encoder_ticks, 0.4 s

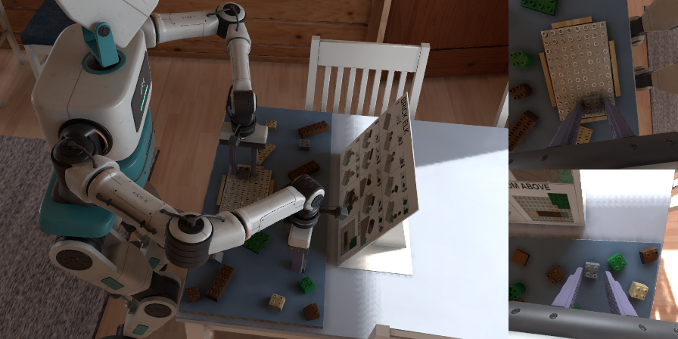R joints 88 39 -101 80 -89 78 -127, 537 -239 56, 0 0 -100, -20 -98 0, 46. L joints 85 28 -101 110 -99 79 167, 384 77 39, 0 0 -100, -99 11 0, 45. Torso joints 303. Base. Camera 438 -1028 1224, -1 68 -73, 100 3 1
3051,2489,903,2964,1030,2935,603,46,3010,2363,900,3300,918,2947,3953,45,303,0,0,2048

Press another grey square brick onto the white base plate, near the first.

3051,2489,903,2964,1030,2934,603,46,3045,2397,925,3335,957,2976,3900,45,303,0,0,2048
